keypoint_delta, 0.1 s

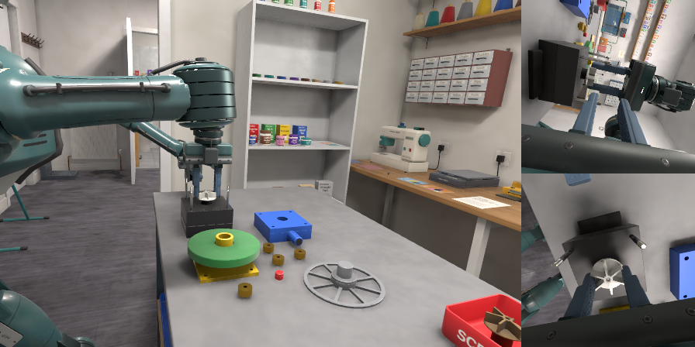R -120 228 759, 0 100 -1, 94 1 35, 38. L -160 198 869, 34 -1 -94, 1 -100 1, 30. Base. Camera 323, 1 22 97, 100 -6 0

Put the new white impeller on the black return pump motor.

R500521500505499502497499499 L501501501499499499499499499 B500500500
